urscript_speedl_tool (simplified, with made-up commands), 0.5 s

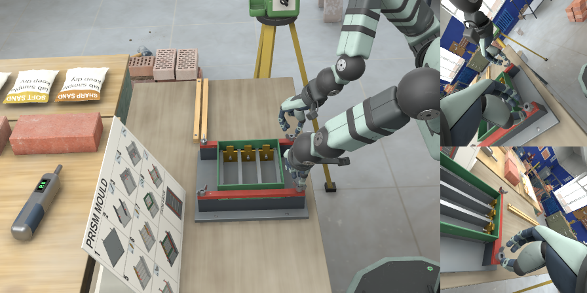R 150 954 1259, 0 100 1, -81 0 58, 21, tips 11 22 104, 20 56 106, 5 56 106, -8 35 51. L 149 953 1051, -1 100 1, 15 1 -99, 20, tips 12 -23 104, 19 -57 105, 4 -55 105, -8 -35 49. Base. Camera 1065, -3 63 78, 100 5 0

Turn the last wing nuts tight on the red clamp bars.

right: speedl(in_tool([-0.002, 0.004, -0.001, 0.00, 0.00, -1.84]), a=5)
right: rq_move(185)
right: set_thumb([0.002, 0.000, 0.002])
right: set_index([0.000, -0.002, 0.000])
right: set_middle([0.002, 0.000, 0.000])
right: set_ring([0.000, -0.002, 0.009])
left: speedl(in_tool([0.001, -0.004, -0.002, 0.01, 0.03, -1.84]), a=5)
left: rq_move(184)
left: set_thumb([0.002, -0.001, 0.002])
left: set_index([0.000, 0.000, 0.000])
left: set_middle([0.000, 0.000, 0.000])
left: set_ring([0.000, 0.000, 0.007])
set_base([0.000, 0.000, -0.002])
